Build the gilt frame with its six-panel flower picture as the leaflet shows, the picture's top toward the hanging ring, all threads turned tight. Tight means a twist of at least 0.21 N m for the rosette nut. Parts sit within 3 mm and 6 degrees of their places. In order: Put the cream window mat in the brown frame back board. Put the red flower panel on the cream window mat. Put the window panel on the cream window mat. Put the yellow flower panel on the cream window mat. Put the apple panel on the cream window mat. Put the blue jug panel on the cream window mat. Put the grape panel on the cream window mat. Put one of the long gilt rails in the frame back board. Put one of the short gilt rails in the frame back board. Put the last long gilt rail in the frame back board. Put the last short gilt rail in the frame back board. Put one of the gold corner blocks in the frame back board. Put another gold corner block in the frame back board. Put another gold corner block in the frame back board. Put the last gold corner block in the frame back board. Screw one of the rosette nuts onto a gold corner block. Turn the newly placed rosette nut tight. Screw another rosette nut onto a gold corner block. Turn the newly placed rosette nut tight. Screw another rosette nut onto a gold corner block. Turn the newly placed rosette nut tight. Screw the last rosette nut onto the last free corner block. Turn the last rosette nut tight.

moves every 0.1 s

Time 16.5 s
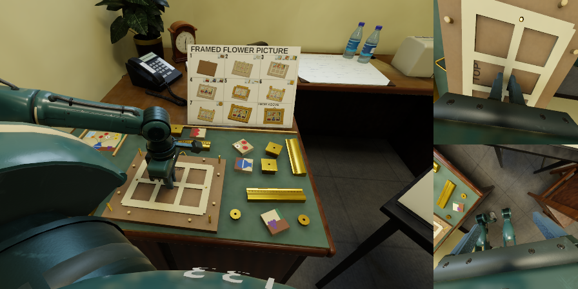C543 R583562269500600500580500440110e617518203 L463627340502600500486500401013e395545319 E537543

L500502500500500500510
hold
hold
hold
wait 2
L500491498
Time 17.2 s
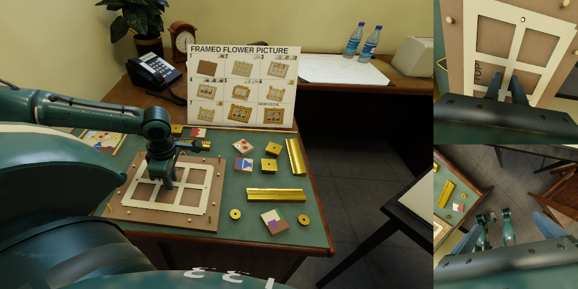C543 R583562269500600500580500440110e617518203 L463627340502600500486501401023e395545319 E537543

L501479499499501500540
L508469506500505500540
L517469513500511500539
L530480523500515500500
L539493530500516501500e536506534
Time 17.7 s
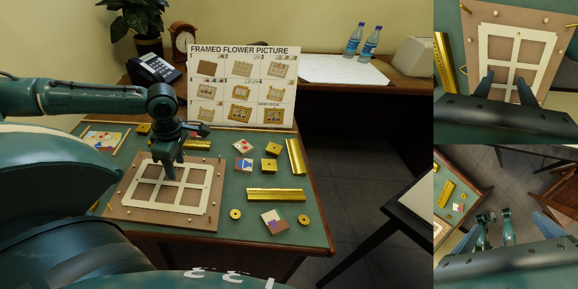C543 R583562269500600500580500440110e617518203 L470614345502600500473500404054e398545323 E537543

L544500533500517501500e543506535
L544500535500517500500
L543501534500517500500
L544500534500517500500
L544500534501517500500
